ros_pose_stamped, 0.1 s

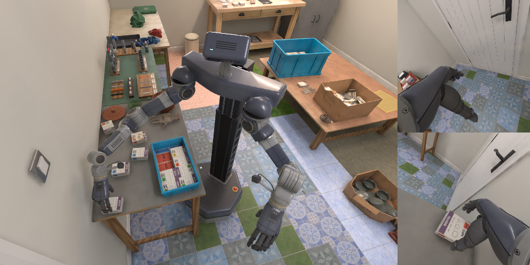R 688 -215 74, 0 1 -100, 73 68 1, 88, tips 15 -5 124, 24 98 126, 6 98 125, -10 40 66, -21 39 59. L 463 425 265, 10 -15 -98, -98 -21 -7, 96, tips 15 12 123, 21 -106 124, 4 -106 125, -13 -107 122, -28 -104 102. Base. Camera 789 390 1070, -55 -38 -74, -59 81 1
right_pose: {position: {x: 0.6882, y: -0.2146, z: 0.0744}, orientation: {x: -0.398, y: -0.917, z: -0.004, w: 0.002}}
right_gripper: {position: 0.0882}
right_thumb: {thumb_x: 0.0155, thumb_y: -0.0052, thumb_z: 0.1241}
right_index: {index_x: 0.0238, index_y: 0.0980, index_z: 0.1256}
right_middle: {middle_x: 0.0065, middle_y: 0.0981, middle_z: 0.1252}
right_ring: {ring_x: -0.0098, ring_y: 0.0403, ring_z: 0.0661}
right_little: {little_x: -0.0215, little_y: 0.0392, little_z: 0.0594}
left_pose: {position: {x: 0.4634, y: 0.4253, z: 0.2650}, orientation: {x: 0.773, y: -0.628, z: 0.088, w: 0.027}}
left_gripper: {position: 0.0960}
left_thumb: {thumb_x: 0.0151, thumb_y: 0.0120, thumb_z: 0.1231}
left_index: {index_x: 0.0211, index_y: -0.1057, index_z: 0.1242}
left_middle: {middle_x: 0.0040, middle_y: -0.1062, middle_z: 0.1253}
left_ring: {ring_x: -0.0125, ring_y: -0.1069, ring_z: 0.1215}
left_little: {little_x: -0.0281, little_y: -0.1044, little_z: 0.1022}
base: {forward: 0.0000, left: 0.0000, turn_left: 0.000}

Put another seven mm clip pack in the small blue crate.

right_pose: {position: {x: 0.6930, y: -0.2179, z: 0.0565}, orientation: {x: -0.400, y: -0.916, z: 0.001, w: 0.000}}
right_gripper: {position: 0.0879}
right_thumb: {thumb_x: 0.0156, thumb_y: -0.0050, thumb_z: 0.1242}
right_index: {index_x: 0.0237, index_y: 0.0974, index_z: 0.1255}
right_middle: {middle_x: 0.0065, middle_y: 0.0987, middle_z: 0.1256}
right_ring: {ring_x: -0.0098, ring_y: 0.0403, ring_z: 0.0663}
right_little: {little_x: -0.0211, little_y: 0.0391, little_z: 0.0594}
left_pose: {position: {x: 0.4631, y: 0.4253, z: 0.2651}, orientation: {x: 0.773, y: -0.628, z: 0.088, w: 0.026}}
base: {forward: -0.0001, left: 0.0000, turn_left: 0.000}
